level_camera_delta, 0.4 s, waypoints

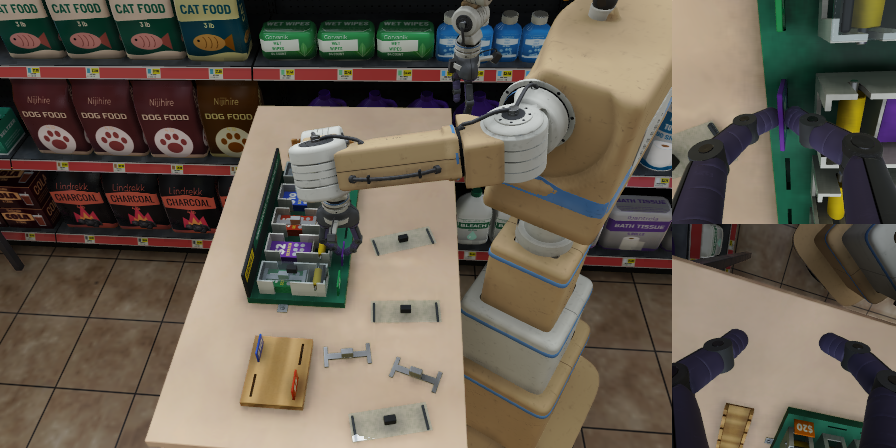R 264 874 1227, 0 100 0, 15 0 -99, 54, tips 0 -36 146, 0 35 146. L -45 1003 871, 3 100 0, -99 3 11, 1, tips 0 8 146, 0 -10 147. Base. Camera 1051, -4 72 69, 100 6 0

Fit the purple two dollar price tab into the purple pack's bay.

R500500501500500500501t500500500i500501500 L519454458497484496520t500511500i500491500 B500500500
